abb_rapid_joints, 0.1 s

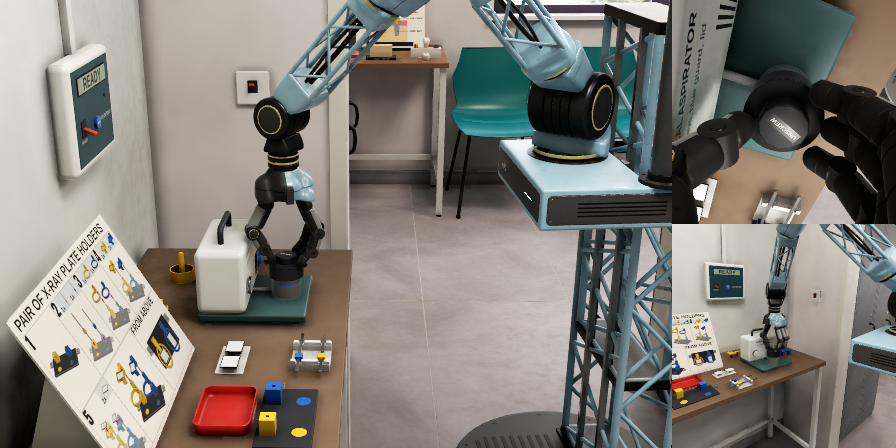R joints -46 46 -48 115 52 43 135, 641 92 115, 0 0 -100, -98 -19 0, 52, tips 0 -36 176, 30 28 178, 0 40 178, -30 28 178. Torso joints 543. Base. Camera 618 1759 787, -4 -94 -35, -100 5 -1
MoveAbsJ [-46.5,45.9,-48.4,115.3,51.8,43.2,134.7], vmax, fine, tool0;
g_MoveTo 52.0;
Set_thumb [0.0,-35.7,175.6];
Set_index [30.3,27.6,178.3];
Set_middle [0.0,39.6,178.0];
Set_ring [-30.3,28.4,178.2];
Set_torso [542.7];
Set_base [0.0,0.0,0.0];

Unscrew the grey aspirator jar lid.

MoveAbsJ [-44.9,44.8,-46.0,115.1,49.4,41.9,125.7], vmax, fine, tool0;
g_MoveTo 28.7;
Set_thumb [0.0,-27.1,175.7];
Set_index [30.3,26.6,178.2];
Set_middle [0.0,27.6,178.0];
Set_ring [-30.3,23.4,178.4];
Set_base [-0.1,0.0,0.0];
